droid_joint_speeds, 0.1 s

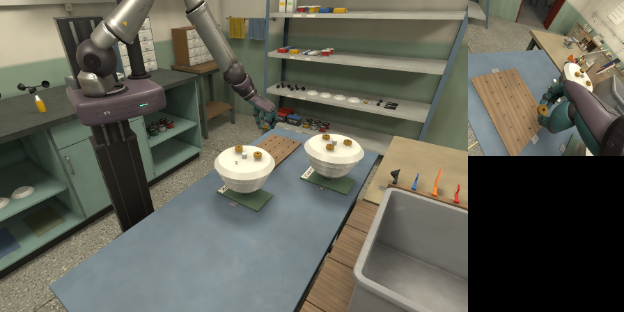R joints -62 49 3 102 61 -15 -46, 319 488 146, 0 1 -100, 71 70 1, 19, tips 15 29 124, 24 64 125, 6 62 126, -10 42 56, -22 41 52. Torso joints 833. Base. Camera 1017 -152 577, -70 49 -51, 59 81 -3

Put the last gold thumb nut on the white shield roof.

[0.45, -0.37, 0.05, 0.39, -0.33, 0.04, 0.16, 0.96, 0.000, 0.000, 0.000, 0.000, 0.000, 0.000, 0.000, 0.000, 0.000, 0.000, 0.000, 0.000, 0.000, 0.000, 0.000, 0.000, 0.000, 0.000, 0.00]
